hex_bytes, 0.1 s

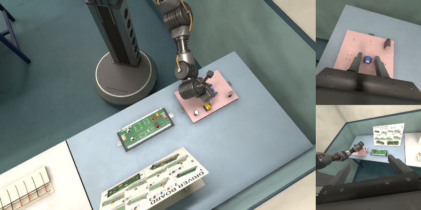R -443 425 587, 68 56 -47, -61 9 -79, 110. L 196 985 450, 58 75 32, 48 1 -88, 38. Camera 1037, -7 93 36, 100 7 0

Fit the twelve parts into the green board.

8008008008008008000007ED7FE816800800800A82
